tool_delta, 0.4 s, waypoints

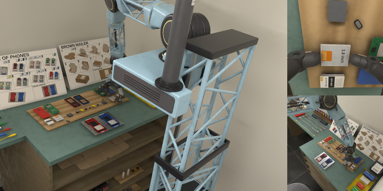R -65 1001 1716, -3 100 3, -71 -5 70, 47, tips 0 -36 158, 30 121 160, 0 35 160, -30 124 158. Camera 1022, 7 49 87, 99 -13 0

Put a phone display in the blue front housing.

R500500500500500500491t500504500i500503497m500495500r500500500
